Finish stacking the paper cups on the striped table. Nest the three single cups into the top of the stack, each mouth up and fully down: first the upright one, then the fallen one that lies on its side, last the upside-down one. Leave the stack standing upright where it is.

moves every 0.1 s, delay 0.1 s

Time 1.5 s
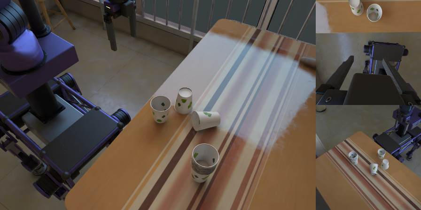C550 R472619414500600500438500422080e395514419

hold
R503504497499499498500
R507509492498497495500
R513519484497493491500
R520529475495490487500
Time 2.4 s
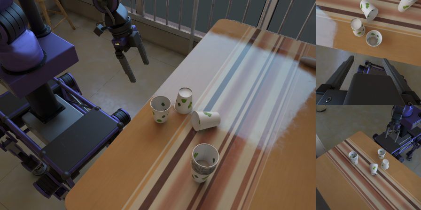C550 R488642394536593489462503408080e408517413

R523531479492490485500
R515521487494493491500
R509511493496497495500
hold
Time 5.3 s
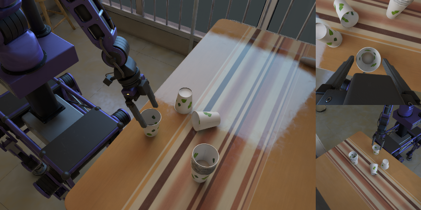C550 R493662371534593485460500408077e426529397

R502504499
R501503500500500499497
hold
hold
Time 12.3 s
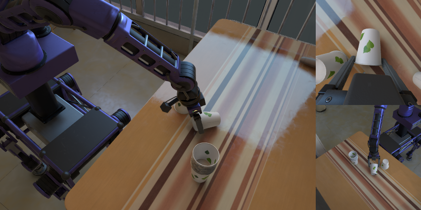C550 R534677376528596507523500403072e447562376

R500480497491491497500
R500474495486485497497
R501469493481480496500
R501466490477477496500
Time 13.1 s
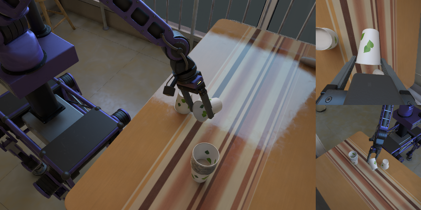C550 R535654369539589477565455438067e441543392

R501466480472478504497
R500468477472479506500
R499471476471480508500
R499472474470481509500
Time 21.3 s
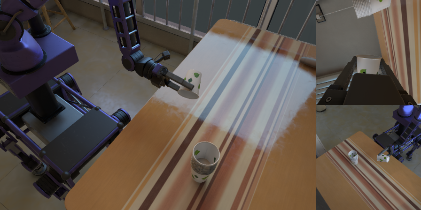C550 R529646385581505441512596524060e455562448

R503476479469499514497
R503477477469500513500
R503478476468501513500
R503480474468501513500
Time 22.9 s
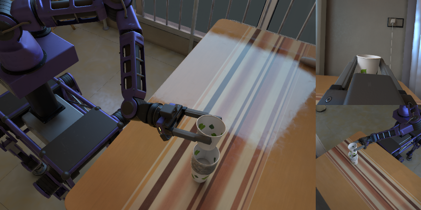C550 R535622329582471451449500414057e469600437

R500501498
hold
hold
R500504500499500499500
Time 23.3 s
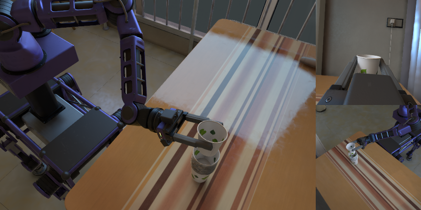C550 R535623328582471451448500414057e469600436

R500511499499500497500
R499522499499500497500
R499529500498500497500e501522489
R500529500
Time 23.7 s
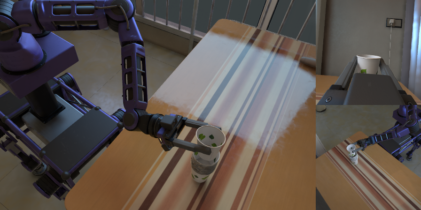C550 R534631328581466451448500414057e469608433

R500524499
R500517500
R500511500500500500523
hold
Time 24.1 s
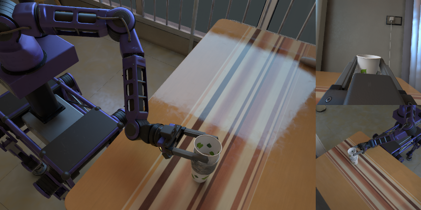C550 R534639328580465452448500414057e469612431

R500501500
hold
hold
hold
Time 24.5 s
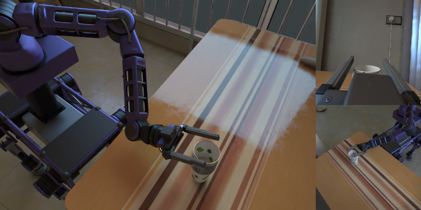C550 R534639328580465452448500414080e469613431

R496493502
R491485505
R483473511
R475465515
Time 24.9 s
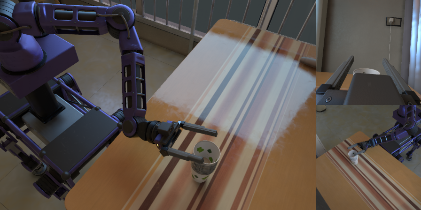C550 R532635329580466452448500414080e469611433

R469464519
R468470519500500500500
R474478516e495480517
R482487511
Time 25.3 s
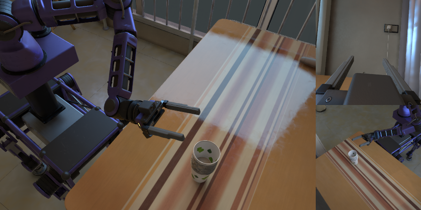C550 R518620337580466451448500414080e467601445

R492495505
hold
hold
hold
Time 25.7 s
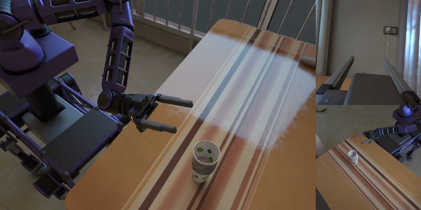C550 R515618339580466452448500414080e466597447

hold
hold
hold
hold
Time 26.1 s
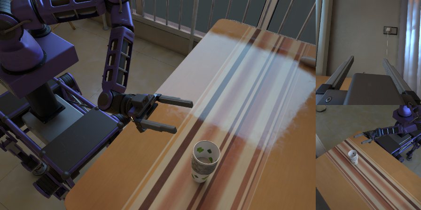C550 R515618339580466452448500414080e466597447

hold
hold
hold
hold
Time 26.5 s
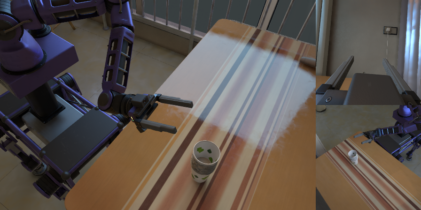C550 R515618339580466452448500414080e466597447

done
